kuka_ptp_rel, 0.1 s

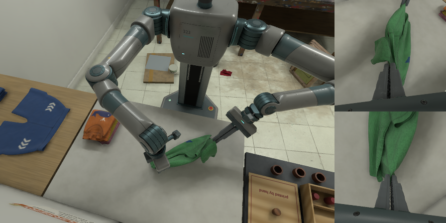R joints 89 16 -86 75 -93 91 -69, 704 -39 117, 4 3 -100, 77 63 5, 4. L joints 91 66 -101 136 -114 44 52, 525 181 113, 40 -53 -75, -51 -81 30, 3. Torso joints 644. Base. Camera 882 56 875, -50 -15 -85, -25 97 -2

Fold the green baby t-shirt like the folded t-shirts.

R: PTP_REL {A1 0.62, A2 0.24, A3 0.37, A4 0.36, A5 0.30, A6 0.38, A7 0.53}
R: GRIP(0.0)
L: PTP_REL {A1 1.16, A2 0.34, A3 0.31, A4 -0.29, A5 2.41, A6 0.07, A7 -3.33}
L: GRIP(5.4)
